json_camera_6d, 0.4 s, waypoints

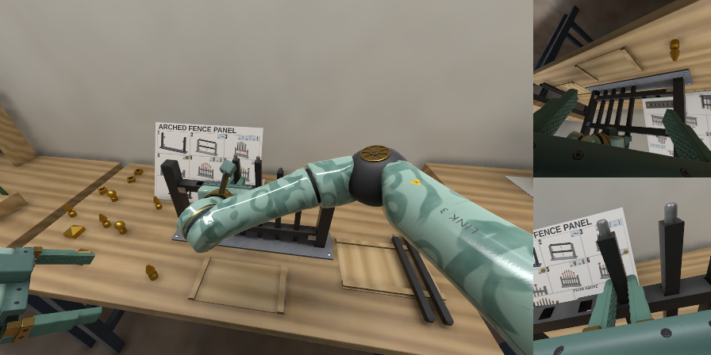R -78 10 559, 13 -35 93, 99 8 -11, 15. L -300 178 350, 56 31 76, -62 -46 64, 110. Base. Head -14 36. Camera 563, 0 -81 -58
{"right": {"position": [-0.078, 0.010, 0.559], "rotation": [0.035, -0.933, -0.357, 0.990, 0.080, -0.114], "gripper": 0.015}, "left": {"position": [-0.300, 0.178, 0.350], "rotation": [-0.550, 0.833, 0.063, -0.617, -0.456, 0.642], "gripper": 0.110}, "base": [0.000, 0.000, 0.000], "head": [-0.250, 0.620]}

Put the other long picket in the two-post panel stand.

{"right": {"position": [-0.077, 0.010, 0.559], "rotation": [0.035, -0.934, -0.356, 0.990, 0.080, -0.114], "gripper": 0.028}, "left": {"position": [-0.299, 0.178, 0.350], "rotation": [-0.550, 0.833, 0.063, -0.617, -0.456, 0.642], "gripper": 0.110}, "base": [0.000, 0.000, 0.000], "head": [-0.250, 0.620]}
